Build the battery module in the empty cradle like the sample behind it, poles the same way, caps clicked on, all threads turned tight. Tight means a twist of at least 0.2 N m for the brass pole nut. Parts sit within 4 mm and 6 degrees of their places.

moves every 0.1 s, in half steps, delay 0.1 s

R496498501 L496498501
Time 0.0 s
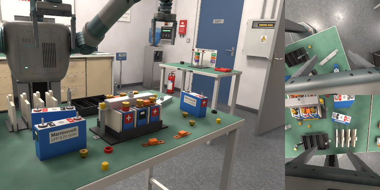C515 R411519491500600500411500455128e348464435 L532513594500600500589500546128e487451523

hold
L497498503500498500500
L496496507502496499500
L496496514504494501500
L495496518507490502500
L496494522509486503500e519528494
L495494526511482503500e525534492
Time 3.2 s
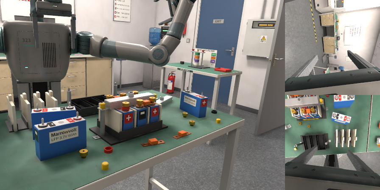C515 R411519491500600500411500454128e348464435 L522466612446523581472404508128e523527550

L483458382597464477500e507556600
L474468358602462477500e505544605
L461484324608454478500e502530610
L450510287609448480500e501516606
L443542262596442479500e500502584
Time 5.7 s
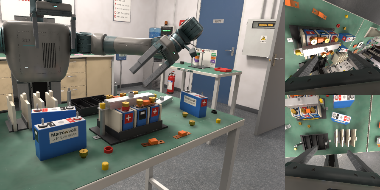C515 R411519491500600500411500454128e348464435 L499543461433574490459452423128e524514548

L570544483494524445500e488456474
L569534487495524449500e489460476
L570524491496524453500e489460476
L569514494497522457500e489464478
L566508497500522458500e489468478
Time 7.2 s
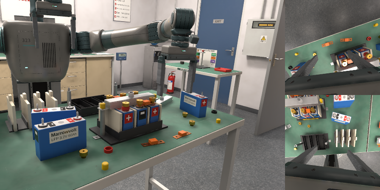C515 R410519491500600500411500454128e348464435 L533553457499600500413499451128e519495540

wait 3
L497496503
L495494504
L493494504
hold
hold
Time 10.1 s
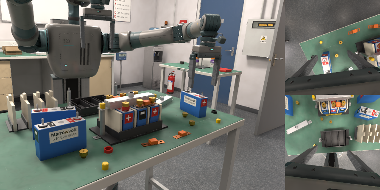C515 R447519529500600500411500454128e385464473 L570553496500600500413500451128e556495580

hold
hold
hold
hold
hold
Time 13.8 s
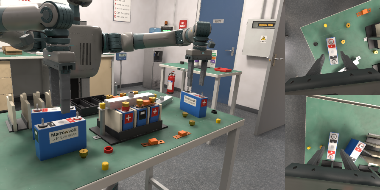C515 R439558415500600500436500577068e364497456 L569558524500600500413500451068e563501609

hold
R498524501
R498552501
R496580501
R496586499
R496574501
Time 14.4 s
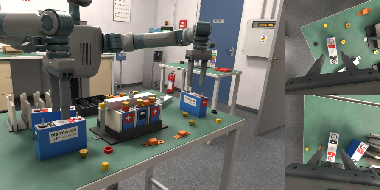C515 R439565415500600500436500577068e364500455 L569558524500600500413500451068e563501609

R498554501498498499500
R499530502
R498514501
hold
hold
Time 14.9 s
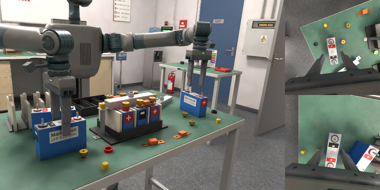C515 R439576415500600499435500576068e363506454 L569558524500600500413500451068e563501609

hold
R497498503500500500460
hold
hold
hold
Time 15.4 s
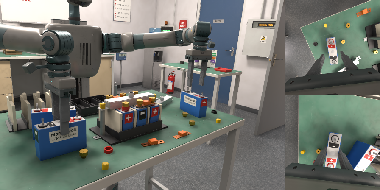C515 R439576415500600499435500576046e363506454 L569558524500600500413500451068e563501609

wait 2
R498476509500504500500e507486502
R499452517500508500500e503472503
R503412539500514500500e496448507
R508376560499522498500
R510350581499528498500
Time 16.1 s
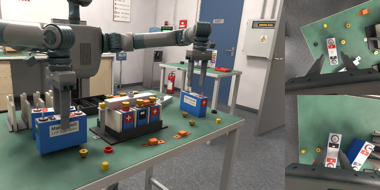C515 R440570418499600500440500580046e362503455 L569559524500600501413500451068e563501609

R510348587499532498500
R510358587499532498500
R509376585499532498500
R509394585500532500500
R508410589500532500500
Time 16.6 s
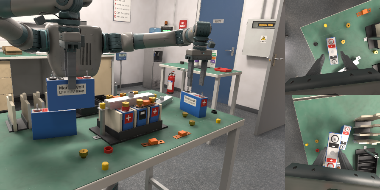C515 R442543436500600500459500591046e360487457 L569558524500600500413500451068e563501609

R510428595500534500500
R512446601499536498500e509456516
R514464607499540498500e509460516
R514480615499544498500e513466515
R514496628500548500500e519472513
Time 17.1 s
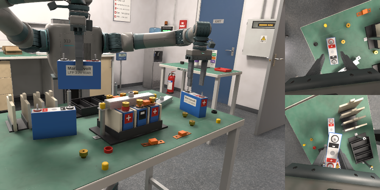C515 R445533456500600499484501599046e360477461 L569558524500600500413500451068e563501609

R516508637502550499500e527474515
R517518645502554499500e536472516
R517522647502554499500e546470522
R516528650500556500500e556468525
R516532648500554500500e565468528
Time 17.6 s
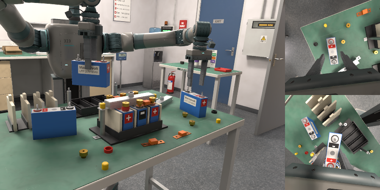C515 R449537484500600500522500598046e365471464 L569558524500600500413500451068e563501609

R517540645500554500500e573470532
R516548643502554499500e582474536
R515560640502552499500e589480540
R516566635502550499500e594486542
R513570626500546500500e599494545
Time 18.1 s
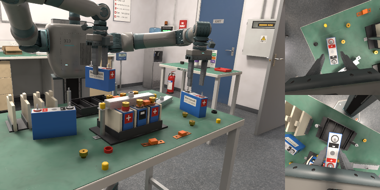C515 R453549514500600499558501582046e380465471 L569558524500600500413500451068e563501609

R513568613500542500500e597500546
R509558585500532500500e578504537
R505544557502520499500e556510525
R500524529502510499500e529510512
Re514508504
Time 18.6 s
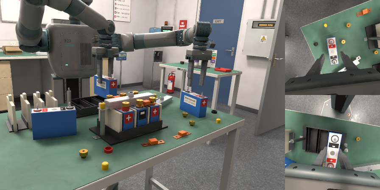C515 R456563533499600499576501565046e398464479 L569558524500600500413500451068e563501609

hold
hold
hold
hold
R500496500
R500500500
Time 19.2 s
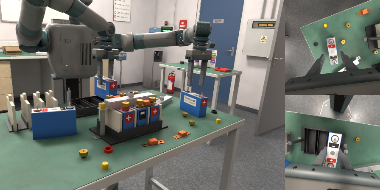C515 R456564534499600500577500564046e399465479 L569558524500600500413500451068e563501609

R498504501
R498504501
R496506501
R496506501
R496506501
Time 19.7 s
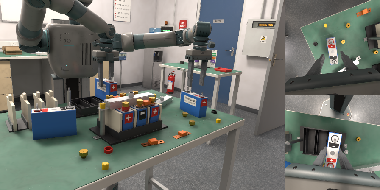C515 R456566534500600500577500564046e400466479 L569558524500600500413500451068e563501609

R496504501
R498504501
R497504503
R497504503
R496504501
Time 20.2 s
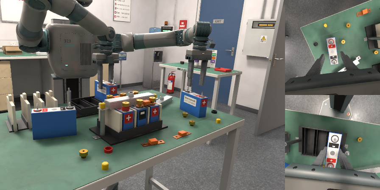C515 R456570534500600500577500564046e401468479 L569558524500600500413500451068e563501609

R498506501
R498506501
R496506501
R496504501
R496502501
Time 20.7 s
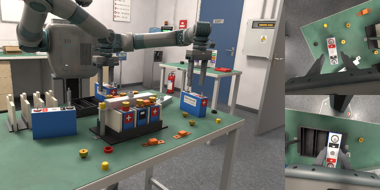C515 R456573534500600500577500564046e402470478 L569558524500600500413500451068e563501609

R497500503
hold
R499502502500500500510
R498500501500500500506
hold
